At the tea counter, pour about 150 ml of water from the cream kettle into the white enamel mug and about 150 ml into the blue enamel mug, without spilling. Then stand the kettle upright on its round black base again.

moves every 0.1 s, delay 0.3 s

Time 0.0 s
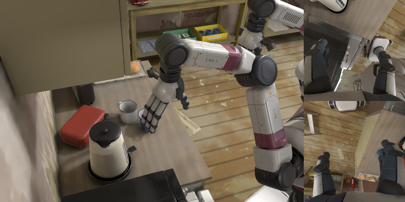C541 R592650473500600500419500442126t500425645i523574647m500574647r477574647e663626480 L515654407500600500581500558126t500576645i523426647m500426647r477426647e584628429

hold
R500499500 L500501500
R501496499e502496495 Le501498500
R502492498e503491491 L499501501e502496499
R502488497501500501500e504487487 Le503493499
R501487497e503486486 Le504491499
R500486499e501485485 Le505489498
R500483501e500484485 L499502501e506487498
R501481500e499483484 Le506486497
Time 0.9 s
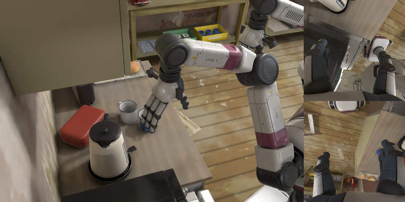C541 R592646473499600501419500441126t500425645i523574647m500574647r477574647e664623477 L515654407500600500581500558126t500576645i523426647m500426647r477426647e585626429

R500480499e498484484 Le507485497
R499480500e496485486 Le506485497
R499479501e495485486 Le506484497
R499479502e494486487 Le506484497
R499479501e494486488 L501500500e505484498
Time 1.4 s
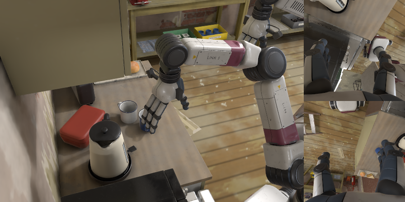C541 R593637472499600501419500442126t500425645i523574647m500574647r477574647e664615469 L515654407500600500581500558126t500576645i523426647m500426647r477426647e588619427

R502477497501500500500e499482488 Le505484498
R506473492502500501500e506476487 L500500500e504484498
R508471490503500502500e510475487 Le503485499
R507474490503500502500e509478489 Le502488499
R505479493502500502500e507482491 L500499500e502490500
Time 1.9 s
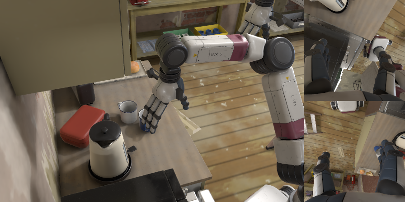C541 R593625472499600501419500441126t500425645i523574647m500574647r477574647e662607462 L515654407500600500581500558126t500576645i523426647m500426647r477426647e591611426

R504483495e505486493 Le502491500
R503486496501500501500e503490495
R502491497e502493497
Re501497499 L500499500
R500499500
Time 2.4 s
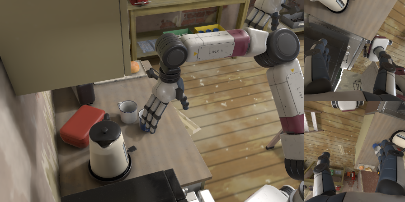C541 R596613468496600505419500441126t500425645i523574647m500574647r477574647e666596456 L515654407500600500581500558126t500576645i523426647m500426647r477426647e592605425

hold
hold
hold
hold
Lt500502499i500498499m500498499r500498499
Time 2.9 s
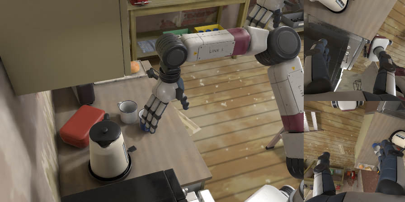C541 R596611467496600505419500441126t500425645i523574647m500574647r477574647e666594456 L515654407500600500581500558126t500576645i523426647m500426647r477426647e592603425

Lt500509495i500491496m500491496r500491496
Lt500518488i500481489m500481489r500481489
Lt500524483i500478487m500478487r500478487
Lt500521483i500481486m500481486r500481486
Lt500513488i500488490m500488490r500488490
hold
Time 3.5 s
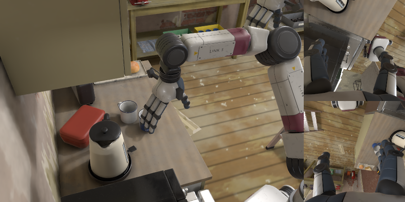C541 R596611467496600505419500441126t500425645i523574647m500574647r477574647e666594456 L515654407500600500581500558126t500582641i523418643m500418643r477418643e592603425

Lt500503497
hold
Le502494494
Le505484483
Le506478474
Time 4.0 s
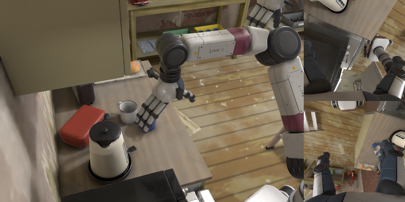C541 R596611467496600505419500441126t500425645i523574647m500574647r477574647e666594456 L515654407500600500581500558126t500602625i523400630m500400630r477400630e592603425

Le505477470
Le504478468
Le502479467
L500500500t500493506i500508504m500508504r500508504e500484472
R501500500 L499502500500499501500t500488511i500512508m500512508r500512508e500492485
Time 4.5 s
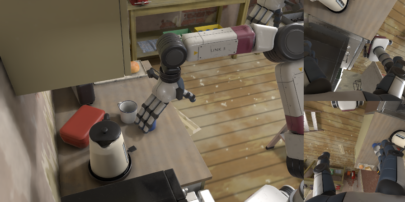C541 R597611467496600505419500441126t500425645i523574647m500574647r477574647e666595456 L515654407500600500581500558126t500602625i523400630m500400630r477400630e594596416

R501500501 L497507501499498503500t500488510i500506503m500506503r500506503
R502500503 L493514502499496506500t500495504i500505503m500505503r500505503
R503500503 L489521502498494509500t500498501
R504500502 L487527503498492512500t500496502i500504502m500504502r500504502
R505500503 L485531504498490515500t500500501i500499500m500499500r500499500
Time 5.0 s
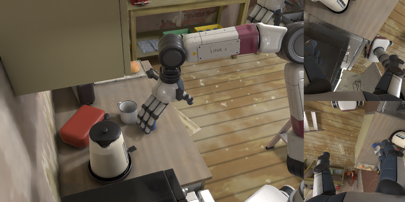C541 R597611467496600505419500441126t500425645i523574647m500574647r477574647e667594456 L514655407498600499580502560126t500594633i523409636m500409636r477409636e594589406

R506500504 L485531505499489516500t500495503i500502501m500502501r500502501e509508517
R507500505 L486530505500489516500t500488506i500505503m500505503r500505503e508508516
R507499505 L487529505501489516500t500498501i500501500m500501500r500501500e507510518
R507500505 L488529506502489516500t500496503i500501501m500501501r500501501e507512520
R508500506 L489527507503490517500t500494504i500503502m500503502r500503502e506513519
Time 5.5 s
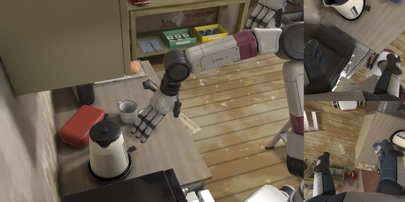C541 R599611469496600505419500441126t500425645i523574647m500574647r477574647e670592457 L507669409477597494568520571126t500591635i523411637m500411637r477411637e597593414

R508500506 L489525507504490517500e504511515
R508500506 L490524507504489516500t500505497i500498499m500498499r500498499e500508509
R508500506 L490522508505489516500
R509500506 L490521508505490516500
R510500507 L491520508505491516500
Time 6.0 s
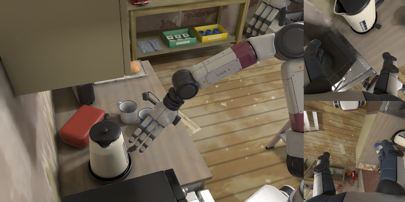C541 R603611471496600505419500441126t500425645i523574647m500574647r477574647e675590459 L500683412451587491545533583126t500582641i523416640m500416640r477416640e600599424

R509500506 L491519509506491516500
R508499506 L491517509507491517500
R508500506 L492516509507492517500
R509500506 L493514509508492516500
R509500506 L493512510508493516500
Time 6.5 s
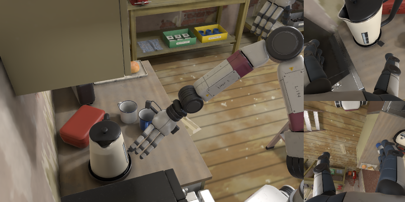C541 R608611475496600505419500441126t500425645i523574647m500574647r477574647e681588461 L494694416431571488519534592126t500589636i523413638m500413638r477413638e597604428

R508500506 L493511510508493517500
R507500506 L494510510508494517500
R507500505 L495509511509495517500
R507499504 L496507511509496517500e485520509
R506499504 L498505511509496518500e484519507
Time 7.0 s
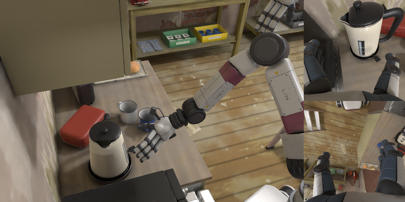C541 R612611478496600505419500441126t500425645i523574647m500574647r477574647e685587463 L490701421415550485496523597126t500589636i523412638m500412638r477412638e589610430

R505500504 L499504511509497518500e489521510
R505501504 L501503511508498517500
R504500504 L502501510507499514500
R503500502 L502500508505500511500e494513505
R502500501 L501500504503500507500e490505498
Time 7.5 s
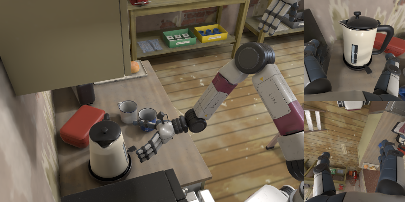C541 R615611480496600505419500441126t500425645i523574647m500574647r477574647e689586465 L488704426404524483484504599126t500589636i523412638m500412638r477412638e582620436

L501501502e491501496
L500500501
hold
hold
hold
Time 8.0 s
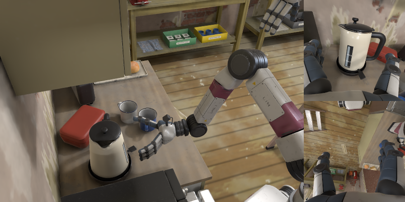C541 R617611481496600505419500441126t500425645i523574647m500574647r477574647e690586465 L489704430402509483483493598126t500589636i523412638m500412638r477412638e579627438

R500500500
hold
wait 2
L498500500
L494501499
L486502498
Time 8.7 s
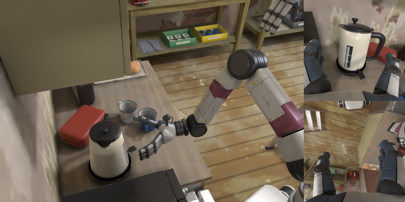C541 R617611481496600505419500441126t500425645i523574647m500574647r477574647e690585465 L489704430402509484483493598126t500589636i523412638m500412638r477412638e579626438

L478502498
L471502498
L469503497
L468503497
L469503496
